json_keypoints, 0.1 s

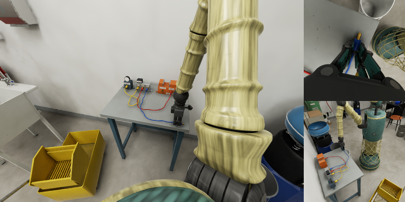R 401 -524 19, -4 -3 -100, -62 79 0, 15. Base. Head -40 39. Camera 115 -55 628, 60 -50 -63, -64 -77 0
{"arm": {"points": [405.4, -520.0, 138.8, 411.6, -537.4, 19.0, 390.0, -509.9, 19.0]}, "base": [0.0, 0.0, 0.000], "head": [-0.697, 0.681]}

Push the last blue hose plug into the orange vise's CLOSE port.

{"arm": {"points": [405.4, -520.2, 144.4, 407.1, -532.0, 24.6, 394.7, -516.3, 24.5]}, "base": [-0.1, 0.0, 0.000]}
